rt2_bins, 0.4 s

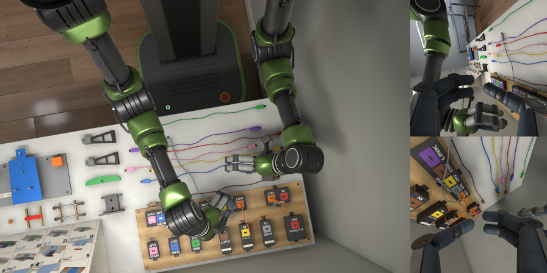R 581 34 146, -22 62 -75, -87 22 43, 12, tips 0 -15 130, 12 14 131, -12 14 131. L 466 45 201, -14 -91 -38, 24 34 -91, 14, tips 0 16 129, 12 -15 130, -12 -15 130. Base. Camera 461 -22 1401, -7 2 -100, 18 98 0

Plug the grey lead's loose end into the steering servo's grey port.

0 97 108 119 104 129 102 214 128 125 128 128 131 128 128 131 128 154 127 91 117 145 132 226 128 128 128 128 128 128 128 128 128 128 128 128
